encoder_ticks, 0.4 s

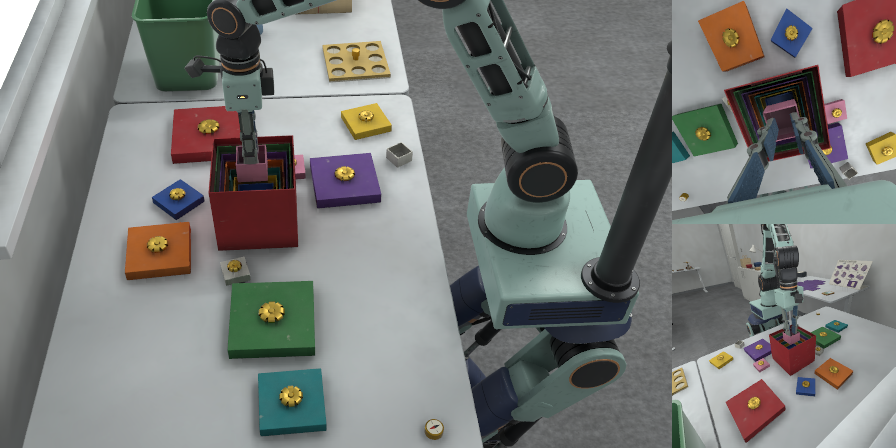R joints 6 24 -18 96 8 61 -28, 495 -166 977, 0 0 -100, 3 -100 0, 26. Torso joints 304. Base. Camera 390 899 1857, -3 -70 -71, -100 5 0
2111,2319,1842,3143,2139,2745,1735,26,304,0,0,2048

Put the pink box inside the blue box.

2117,2350,1853,3182,2154,2675,1724,27,305,0,0,2048
